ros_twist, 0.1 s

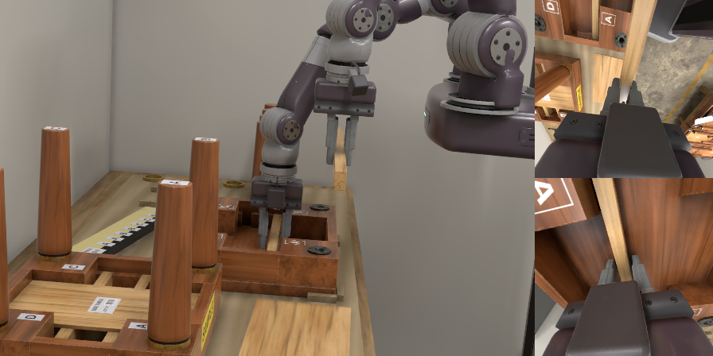R 409 131 892, 0 -1 -100, 99 14 0, 30. L 278 318 1108, 1 -3 -100, -99 -14 -1, 17. Base. Camera 127 1731 1391, 18 -96 -22, -98 -20 6

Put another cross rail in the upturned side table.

right_twist: {linear: {x: 0.001, y: 0.001, z: 0.062}, angular: {x: 0.00, y: 0.00, z: 0.00}}
right_gripper: {position: 0.030}
left_twist: {linear: {x: 0.000, y: 0.000, z: 0.000}, angular: {x: 0.00, y: 0.00, z: 0.00}}
left_gripper: {position: 0.000}
cmd_vel: {linear: {x: 0.000, y: 0.000}, angular: {z: 0.00}}
